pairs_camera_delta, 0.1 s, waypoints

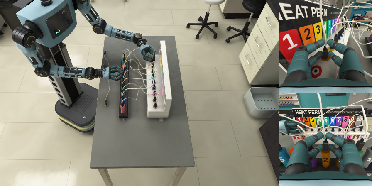R -120 -138 1527, 100 -1 2, 2 81 -58, 4, tips 19 -12 129, 19 8 129, -19 15 131, -19 -13 131. L 92 -256 1628, 48 76 -44, -88 41 -26, 4, tips 18 11 130, 19 -9 129, -19 -15 131, -19 14 131. Base. Camera 1306, 0 -58 -82

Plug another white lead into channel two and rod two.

R: position x=+1 y=+1 z=+1 rotation rx=+0.5 ry=-0.5 rz=+0.9 grip=+25 thumb thumb_x=+0 thumb_y=-11 thumb_z=+2 index index_x=+0 index_y=+14 index_z=+3 middle middle_x=+0 middle_y=+9 middle_z=+0 ring ring_x=+0 ring_y=-11 ring_z=+0 | L: position x=+1 y=+1 z=+1 rotation rx=+0.4 ry=+0.3 rz=+0.1 grip=+25 thumb thumb_x=+0 thumb_y=+12 thumb_z=+2 index index_x=+0 index_y=-14 index_z=+2 middle middle_x=+0 middle_y=-9 middle_z=+0 ring ring_x=+0 ring_y=+10 ring_z=+0 | base forward=+0 left=+0 turn_left=+0.0
